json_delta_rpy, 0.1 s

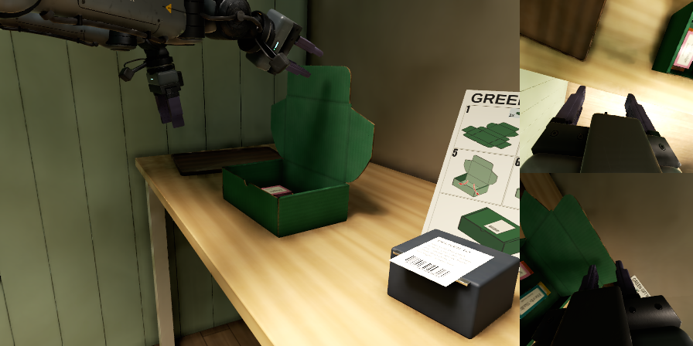R 452 -76 319, 93 18 -33, 38 -34 86, 34. L 270 251 176, 17 1 -99, 5 -100 0, 73. Base. Camera -12 -736 322, 46 85 -28, 88 -48 0

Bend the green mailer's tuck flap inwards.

{"right": {"position": {"x": 0.6, "y": -3.2, "z": 5.0}, "rotation": {"roll": -3.8, "pitch": -1.9, "yaw": -0.2}}}
